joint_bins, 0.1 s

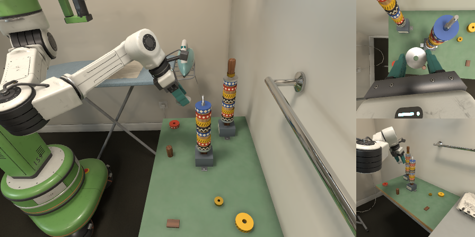R joints 69 81 -88 129 64 -77 -132, 848 -81 271, 46 10 -88, 21 -98 0, 52. Torso joints 386. Base. Camera 904 -669 640, -11 78 -62, 99 7 -9

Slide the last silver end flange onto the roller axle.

126 135 138 122 139 125 125 115 128 128 128 128
